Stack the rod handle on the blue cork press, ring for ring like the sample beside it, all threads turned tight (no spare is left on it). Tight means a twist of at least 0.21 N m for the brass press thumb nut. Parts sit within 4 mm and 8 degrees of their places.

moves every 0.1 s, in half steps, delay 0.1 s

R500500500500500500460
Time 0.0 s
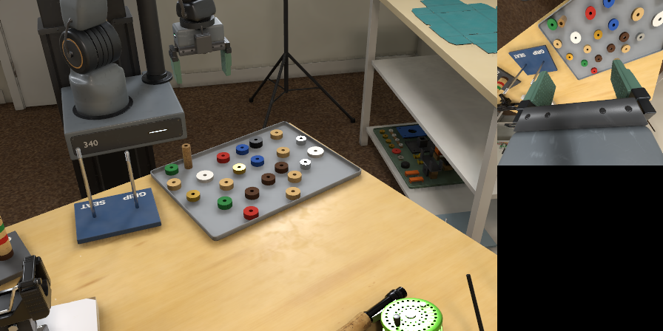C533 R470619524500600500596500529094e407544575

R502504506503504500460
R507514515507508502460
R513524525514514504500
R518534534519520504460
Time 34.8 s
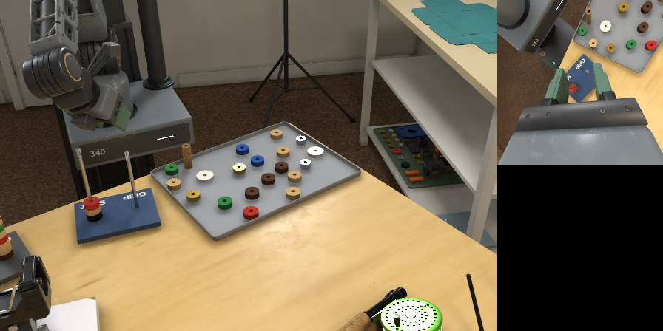C533 R432625489524576560593500463042e406552535

R600532523
R598544520
R594554518
R589560516
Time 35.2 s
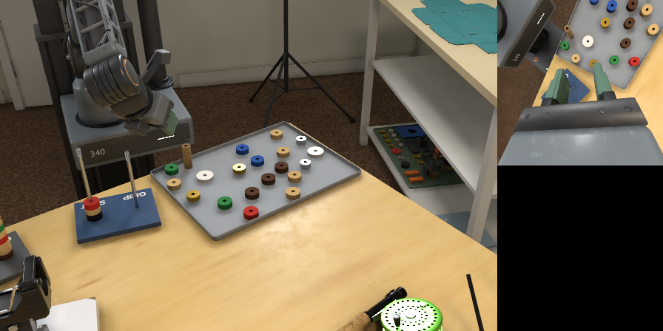C533 R453632493524576560593500463042e414554534

R588562517
R588564517
R588564517
R588564517
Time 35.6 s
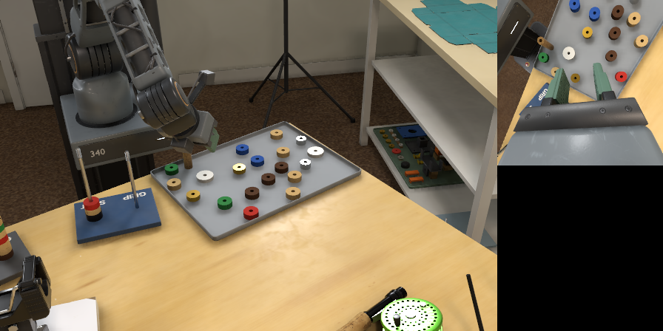C533 R472645497524576560593500463042e424559530

R586564519
R582564517
R571564513
R546558508
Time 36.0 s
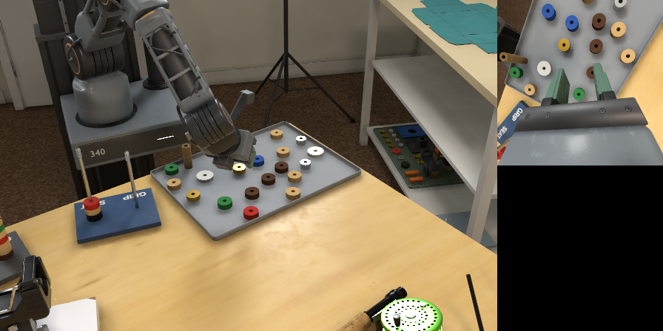C533 R490658501524576560593500463042e436568526

R521546503
R506526500
hold
R499502498
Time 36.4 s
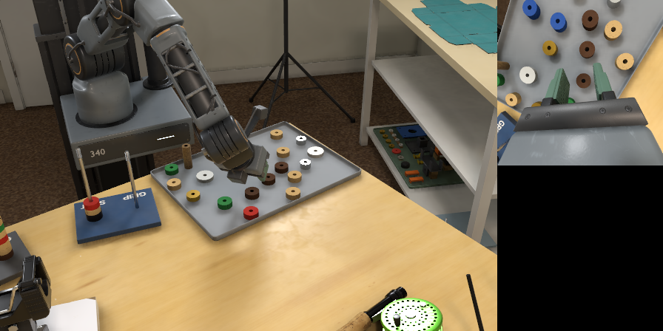C533 R495666502524576560593500462042e441575523

hold
hold
hold
R500524500
R500546500
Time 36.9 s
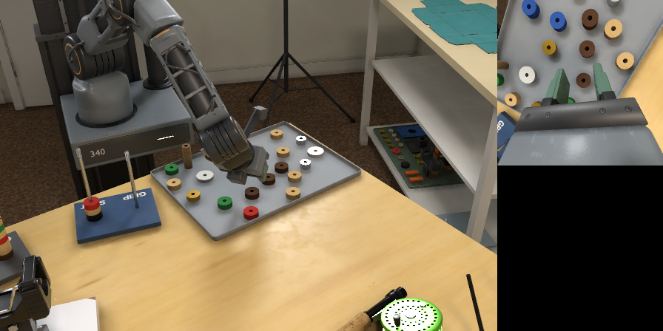C533 R495667502525576560593500462042e441575523

R502550499
R502538499
R500522500
hold
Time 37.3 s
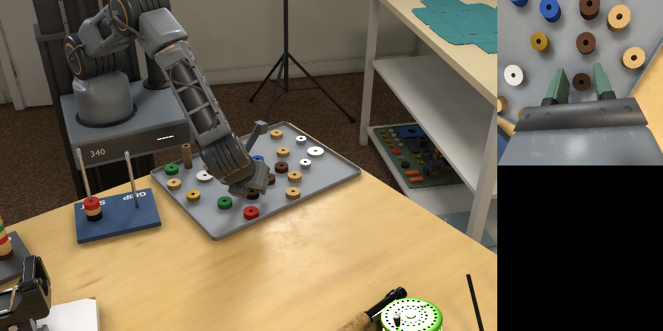C533 R495676501524576560593500462042e443580521

hold
R500500500500500500494
R500500500
hold
